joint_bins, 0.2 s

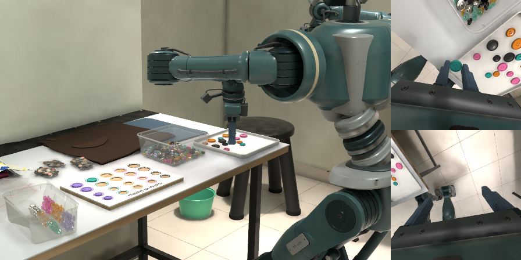R joints 108 73 -92 124 -77 100 -125, 352 -298 221, 0 0 -100, -5 -100 0, 110. L joints 87 38 -101 124 80 -80 130, 342 111 60, 1 -1 -100, 69 -73 1, 27. Torso joints 306. Base. Camera -876 1332 602, 72 -63 -29, -66 -75 1

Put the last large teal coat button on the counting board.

128 128 128 128 128 128 128 255 131 164 122 148 124 131 106 50 128 128 128 128
